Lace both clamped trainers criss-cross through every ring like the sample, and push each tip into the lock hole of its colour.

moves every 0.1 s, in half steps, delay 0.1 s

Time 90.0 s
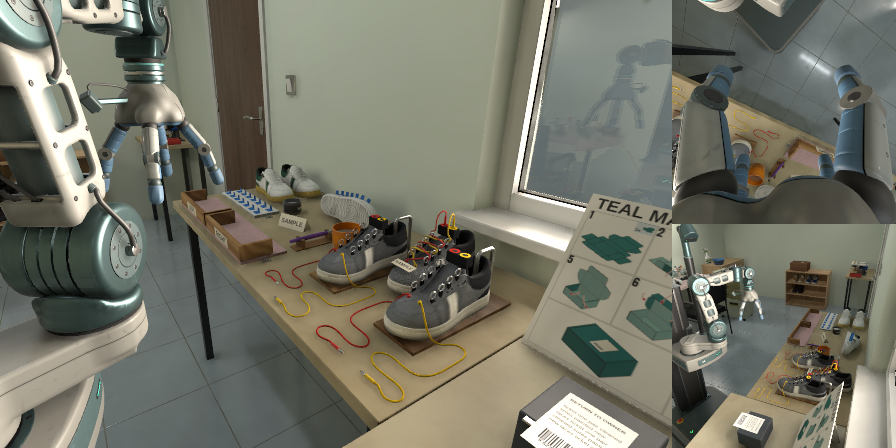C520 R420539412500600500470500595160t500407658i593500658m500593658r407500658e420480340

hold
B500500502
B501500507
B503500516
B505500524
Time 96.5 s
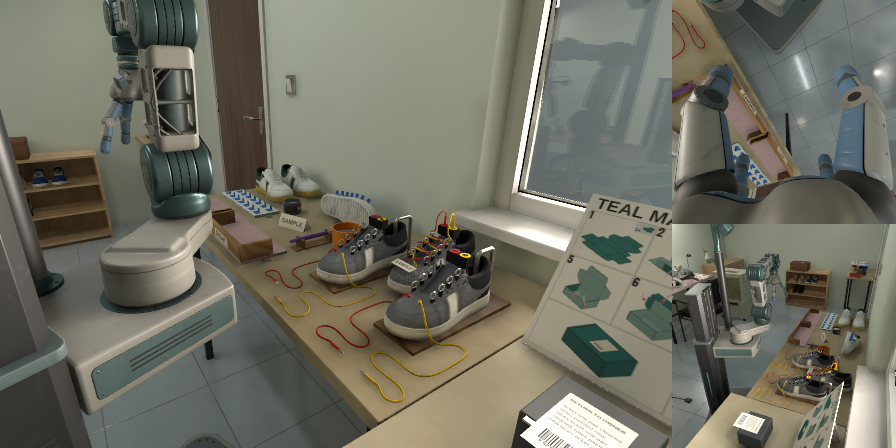C520 R382532481500600500419500558160t500407658i593500658m500593658r407500658e425475424

R500456500e500458500
R500462500e500458500
R500472500e502458499
hold
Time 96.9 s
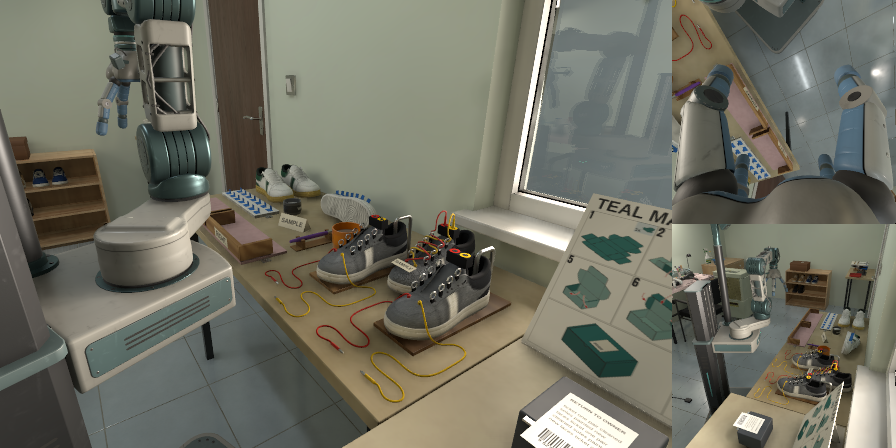C520 R382522481500600500419500558160t500407658i593500658m500593658r407500658e425466424

hold
hold
R500496500
hold
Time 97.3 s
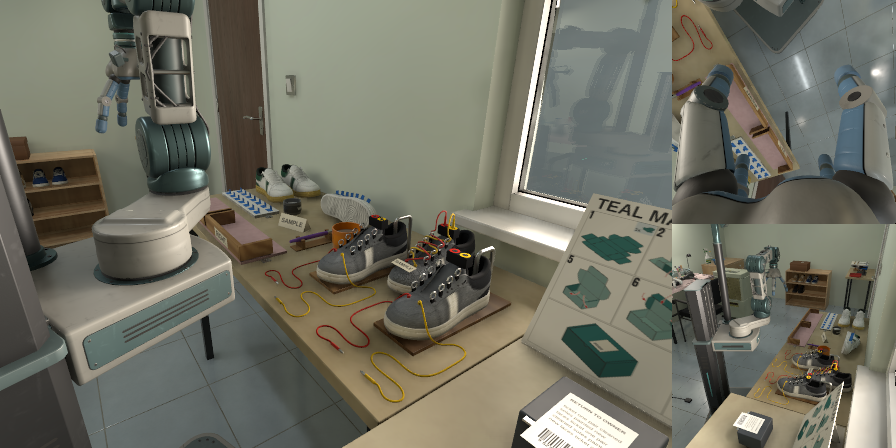C520 R382522481500600500419500558160t500407658i593500658m500593658r407500658e426463424

hold
R501500502
R505500503500502500500
R511500509500506500500
R516500513500510500500e492500496
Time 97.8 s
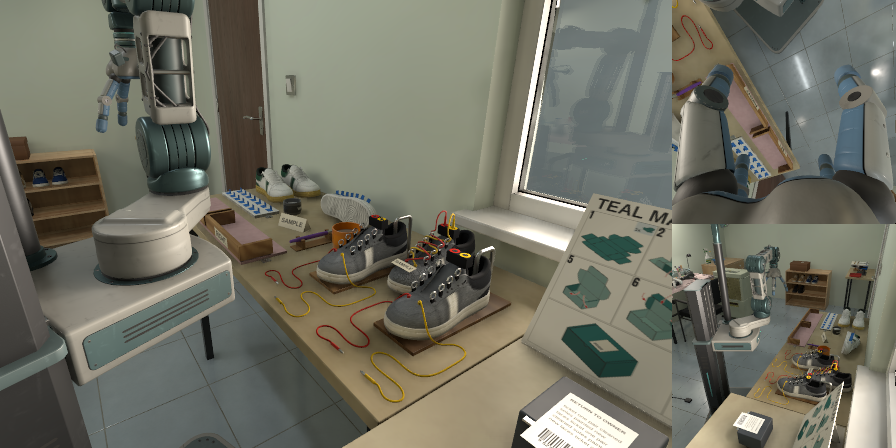C520 R383522482500600500419500559160t500407658i593500658m500593658r407500658e426463424

R518500516500512500500e488500495
R523498518500514500500e486500496
R529498522500516500500e485500497
R536498524500518500500e482500497
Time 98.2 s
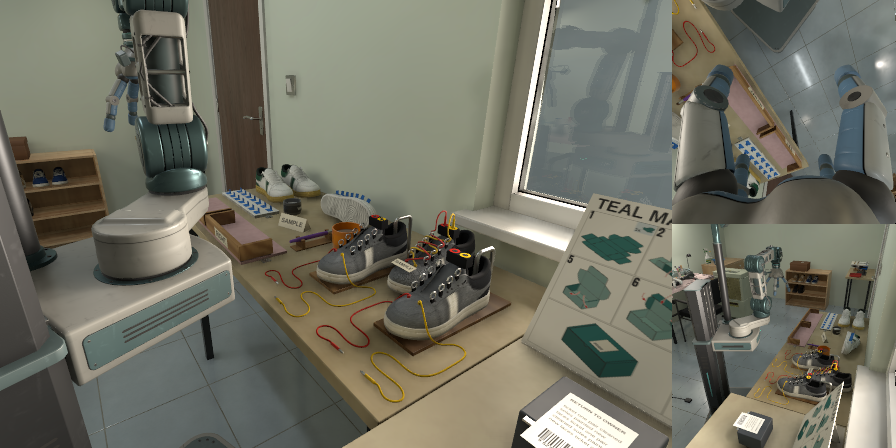C520 R387522485500600500424500565160t500407658i593500658m500593658r407500658e423463423

R539498525500520500500e482500497
R545498522500524500500e481500495
R552498522500526500500e478500495
R555498519500528500500e476500497
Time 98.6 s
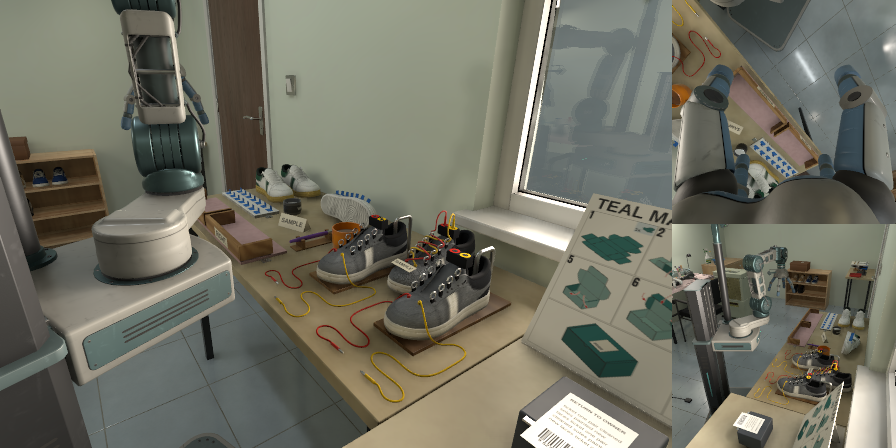C520 R395522490500600500435500576160t500407658i593500658m500593658r407500658e419463422

R561498517502530499500e475500498
R567496512502530499500e473500496
R569496505500532500500e473500499
R572498499500534500500e472500500
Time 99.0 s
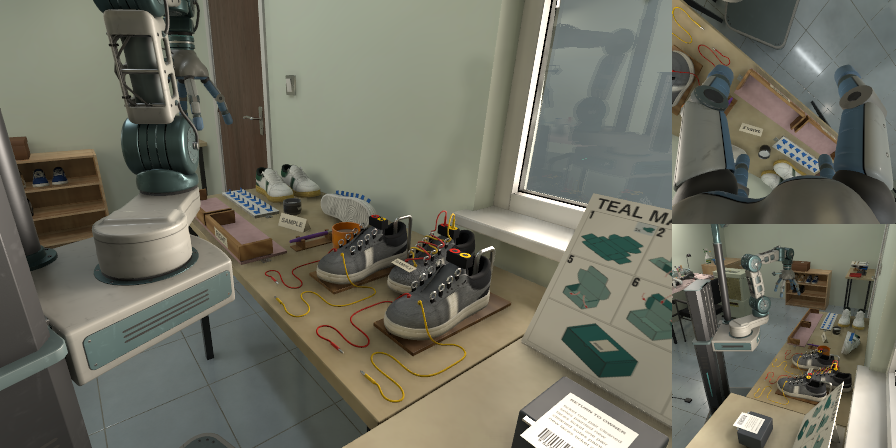C520 R408521494500600500453500588160t500407658i593500658m500593658r407500658e414463422

R574498492500534500500e472500500
R575496484500534500500e472500500
R574496477500536500500e473500502
R574496470502536499500e473500502
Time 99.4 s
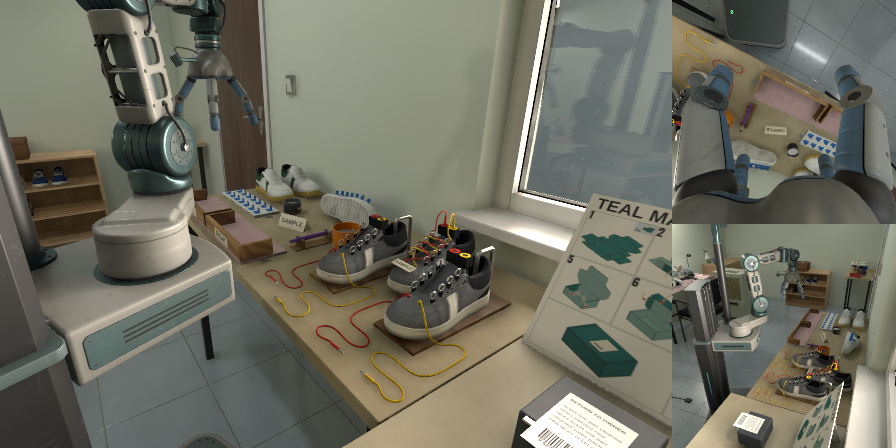C520 R424521492499600500477500597160t500407658i593500658m500593658r407500658e408462423

R573496462500536497500e473500502
R571494454499536498500e475500505
R566496448500534500500e478498505
R560500444500534500500e478498505
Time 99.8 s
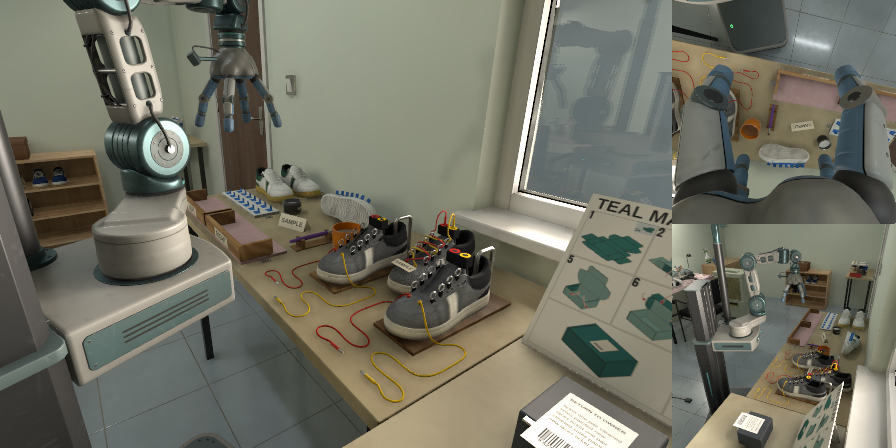C520 R440521484500600500503500600160t500407658i593500658m500593658r407500658e402462424

R554500439500534500500e478500505
R548498436500532500500e481500505
R543496436500530500500e483500504
R537496435500530500500e485502504
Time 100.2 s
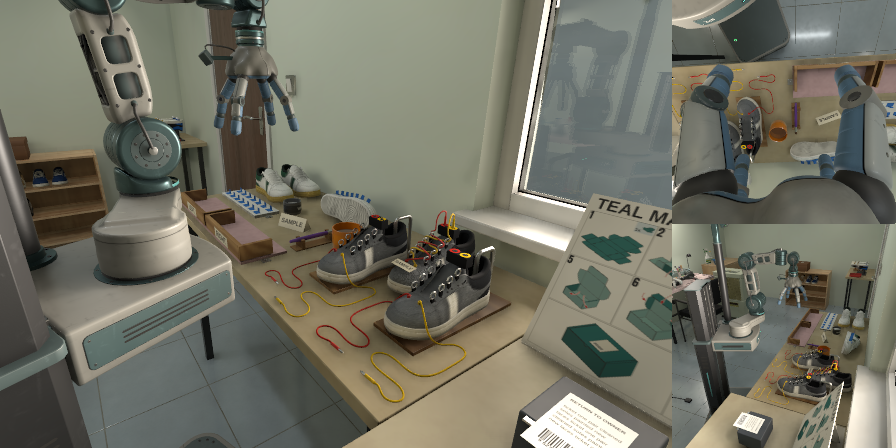C520 R452521471500600500528500596160t500407658i593500658m500593658r407500658e397462425

R530496436499528498500e487502503
R525494437499526498500e487500503
R518494441499524498500e488500502
R516498445500520500500e491500502
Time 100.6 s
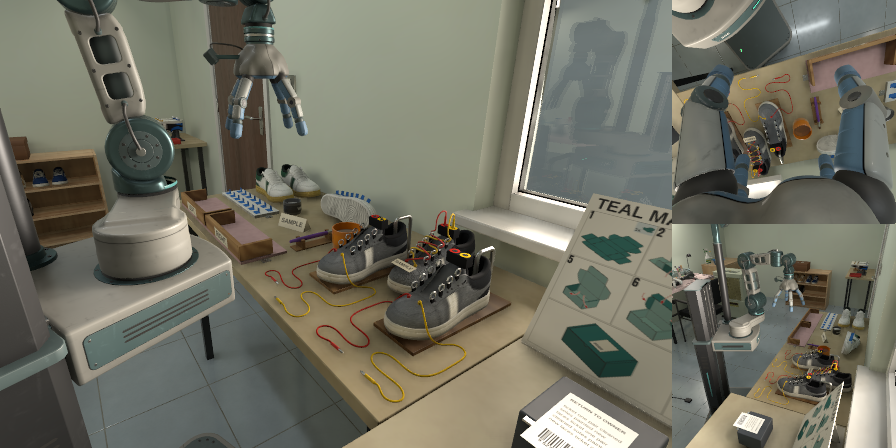C520 R459521458500600500547500588160t500407658i593500658m500593658r407500658e394462426

R511500451500518500500e494500502
R509500458500516500500e496496498
R506500464500514500500e499496498
R504500471500510500500e499498498
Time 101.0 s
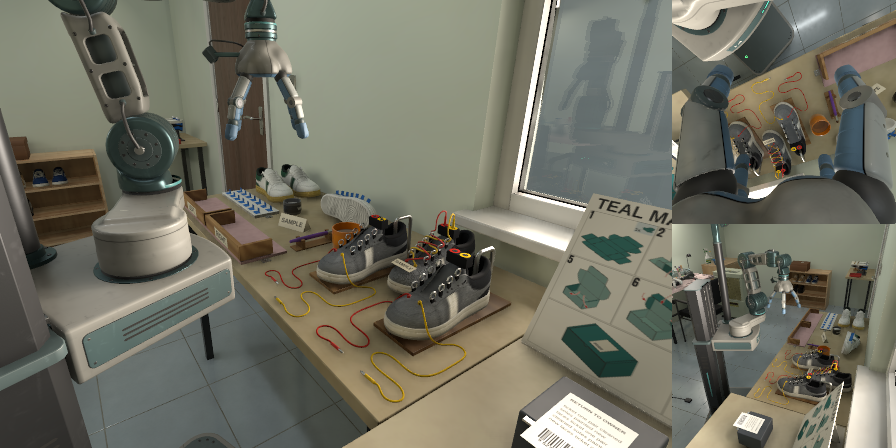C520 R462520447500600500559500581160t500407658i593500658m500593658r407500658e392462427

R503502479500508500500e500500497
R504502489
R500500494500502500500
hold
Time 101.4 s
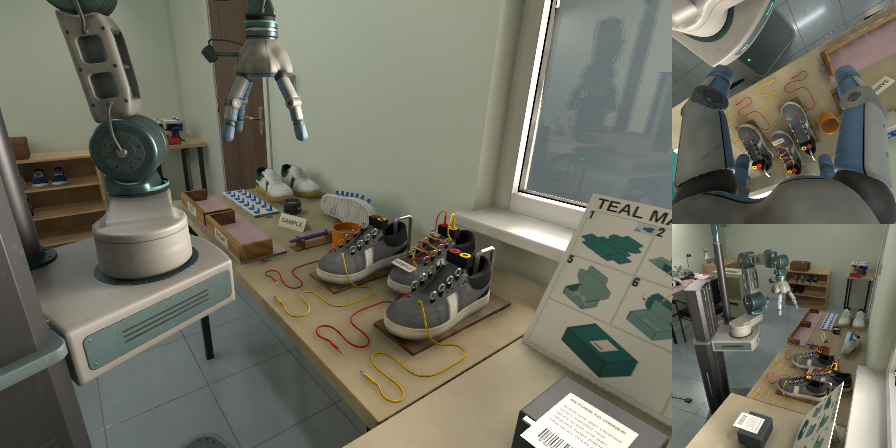C520 R462521442500600500564500577160t500407658i593500658m500593658r407500658e392462427

R500500500
hold
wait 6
Ri502500499r498500499
Ri510500495r490500495
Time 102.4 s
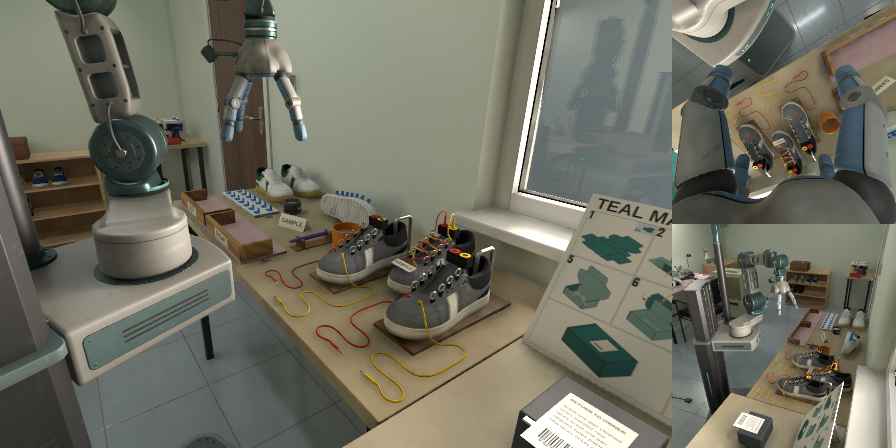C520 R462521442500600500564500577160t500407658i593500658m500593658r407500658e392462427

Ri519500490r481500490
Ri518500490r482500490
Ri519500487r481500487
Ri515500488r485500488
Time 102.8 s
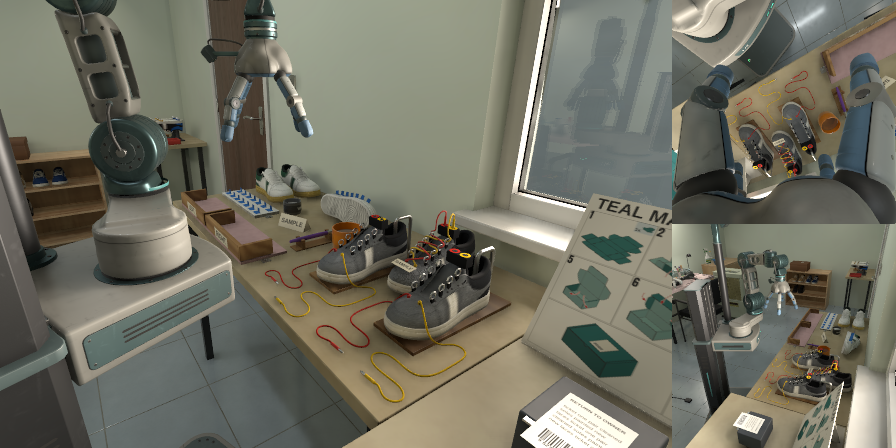C520 R462521442500600500564500577160t500407658i611500649m500593658r389500649e392462427

hold
hold
Ri502500499r498500499
R502508499500502500500t500512500i501500499m500488500r499500499
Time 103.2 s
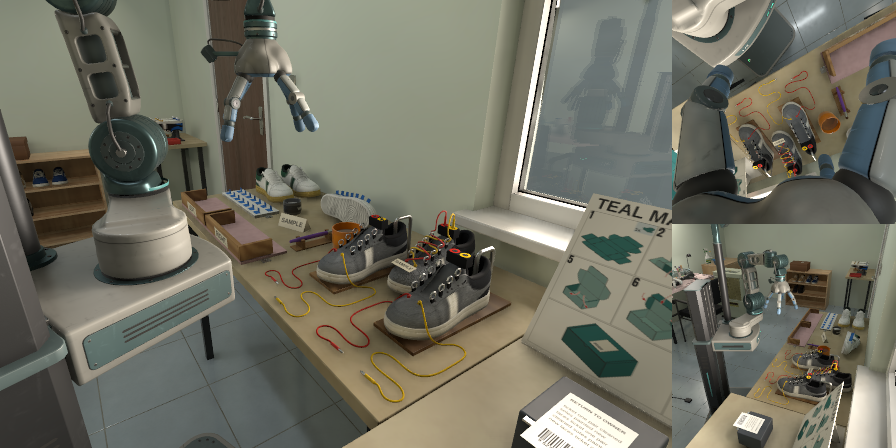C520 R462521442500600500564500577160t500407658i623500638m500593658r377500638e392462427

R502522496
R502546490500506500500t500511499m500489499
R504574486500508500500t500510499m500490499
R506594482500512500500t500511500m500489500
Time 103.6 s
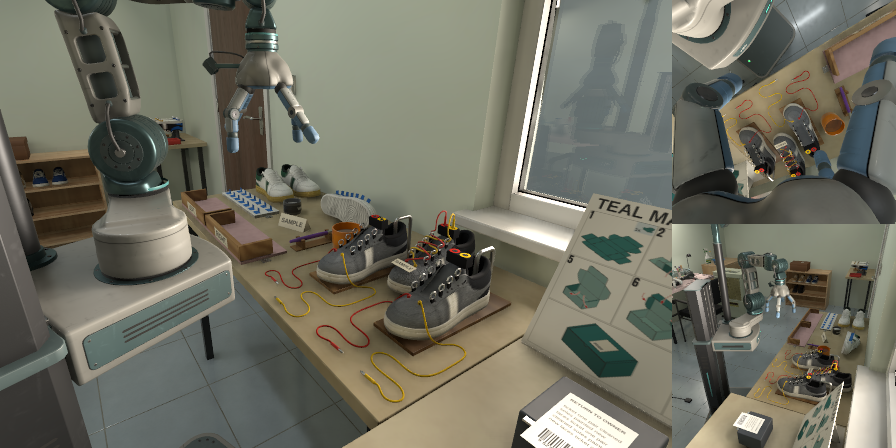C520 R463528440500600500566500575142t500420657i624500638m500581658r376500638e392462427

R507608481500514500500t500513500m500488500
R507612481500514500500t500513500m500488500
R506614479499512498500t500512500m500488500
R506614479499514498500t500512500m500488500
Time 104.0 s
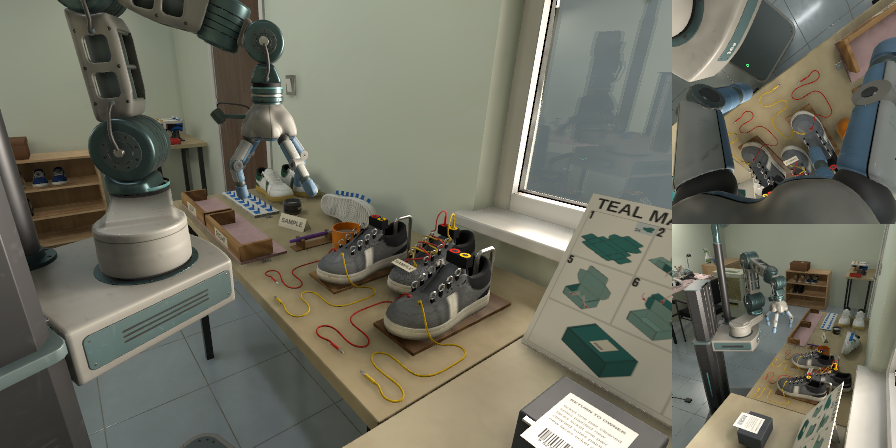C520 R464551436499600500573500568112t500436657i624500638m500567658r376500638e396462429

R506614479499514498500t500512500m500488500
R508616478502514499500t500512500m500488500e577506501
R508616478502514499500t500512494m500488500e588514496
R506610479499514498500t500512484m500488493e594522497
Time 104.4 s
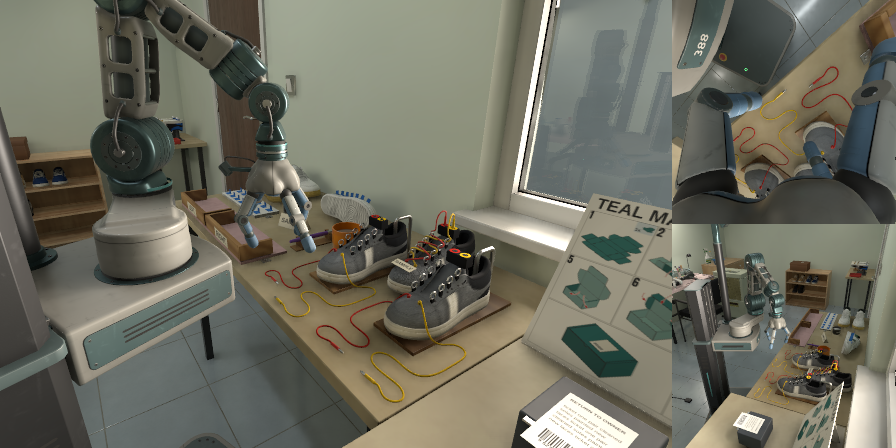C520 R465576432499600500580501560083t500451657i624500638m500553658r376500638e410462430

R507602481499512498500t500512475m500488484e589530494
R506584485499510498500t500512477m500487475e572532492
R504558489500506497500t500511486m500488476
R503532495500504497500t500510494m500489484
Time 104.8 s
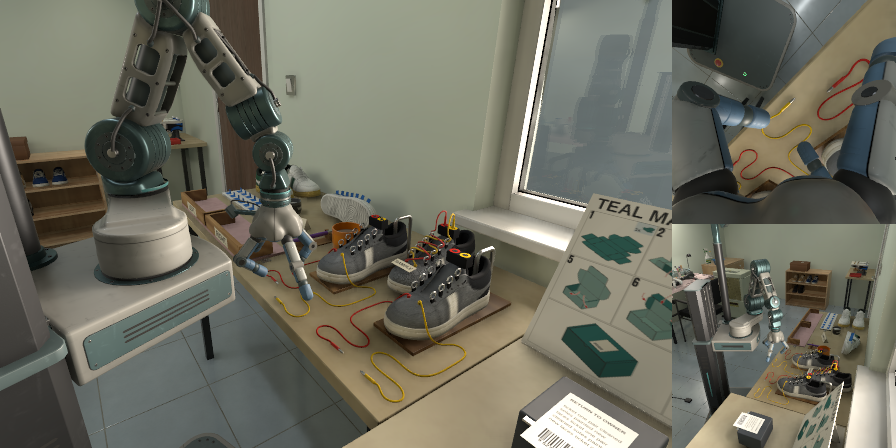C520 R466596428499600500584501554050t500467631i624500638m500537639r376500638e429468429

Rt500511498m500490492
Rt500512499m500491497
Rt500505500m500487499
Rt500502500m500495500
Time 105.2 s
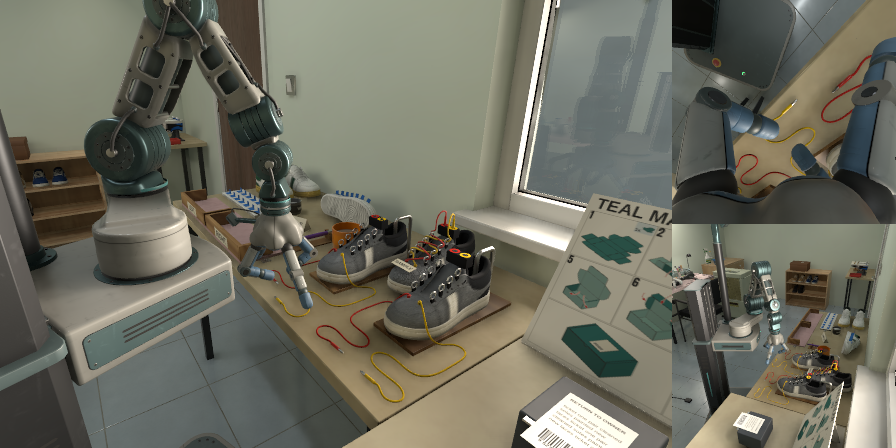C520 R467599428500600500585500553028t500479628i624500638m500526628r376500638e433470428

Rt500502499i499500501m500498498r501500501
Rt500502500i499500500m500496500r501500500
Rt500501499m500497499
Rt500501499i496500503m500496498r504500503
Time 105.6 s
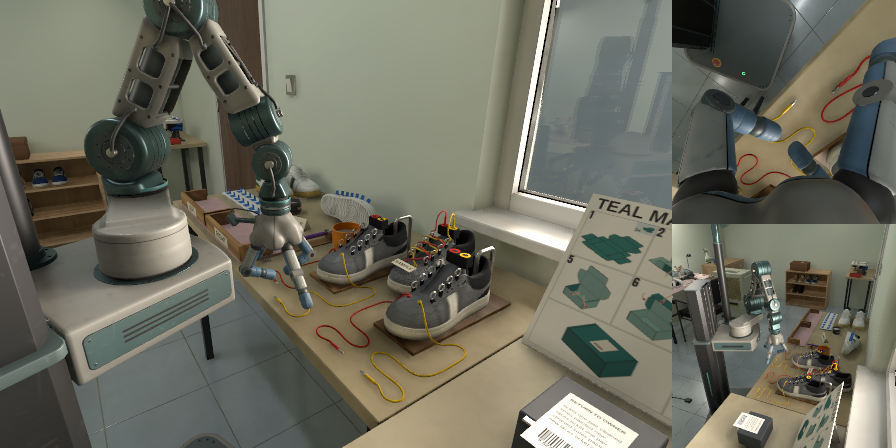C520 R467599428500600500585500553017t500483627i623500639m500519627r377500639e433470428

Rt500501500i501500499m500500499r499500499
Rt500502500i501500500m500498499r499500500
Rt500500501m500500501
Rt500501499i498500502m500498499r502500502
Rt500499501i501500499m500500502r499500499
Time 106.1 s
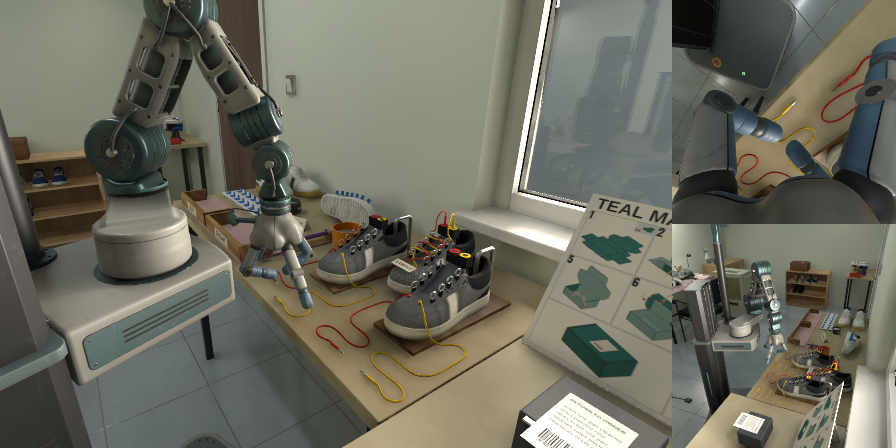C520 R467599428500600500585500553013t500484627i624500639m500516626r376500638e433470428

hold
Ri502500498r498500498
Ri502500498r498500498
hold
Ri502500498r498500498
hold
Ri502500498r498500498
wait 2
Ri501500499r499500499
